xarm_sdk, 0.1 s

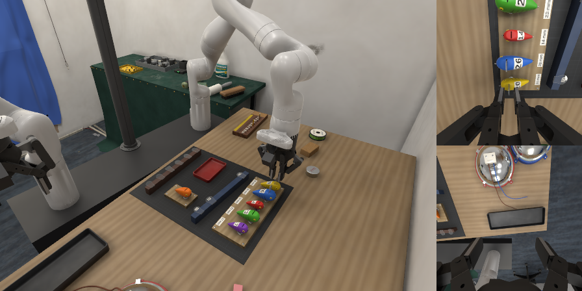R 419 -443 272, 0 0 -100, 0 -100 0, 85. L 606 101 89, 0 0 -100, -99 -11 0, 16. Camera 859 -437 576, -55 61 -56, 75 66 -1
right.set_servo_cartesian([418.9, -443.3, 272.2, -180.0, 0.0, 0.0])
right.set_gripper_position(849)
left.set_servo_cartesian([606.3, 101.5, 89.4, 179.9, 0.0, -83.5])
left.set_gripper_position(159)

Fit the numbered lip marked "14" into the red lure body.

right.set_servo_cartesian([418.9, -443.4, 272.2, -180.0, 0.0, 0.0])
left.set_servo_cartesian([606.3, 101.5, 86.4, 179.9, -0.1, -83.6])
